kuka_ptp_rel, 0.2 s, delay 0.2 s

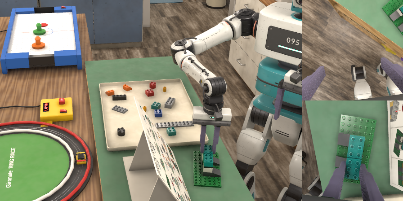R joints 75 25 -79 85 76 -93 25, 504 -111 74, 1 0 -100, 55 -84 0, 30. L joints 107 39 -89 108 -74 97 -111, 413 151 253, 0 0 -100, 0 -100 0, 128. Torso joints 330. Base. Camera 1664 483 1042, -69 -51 -51, -60 80 2

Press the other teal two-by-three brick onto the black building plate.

R: PTP_REL {A1 -0.19, A2 -0.07, A3 -0.08, A4 -0.20, A5 -0.14, A6 0.20, A7 -0.11}
R: GRIP(0.1)
L: PTP_REL {A1 0.01, A2 -0.04, A3 0.01, A4 -0.11, A5 0.02, A6 0.04, A7 -0.06}
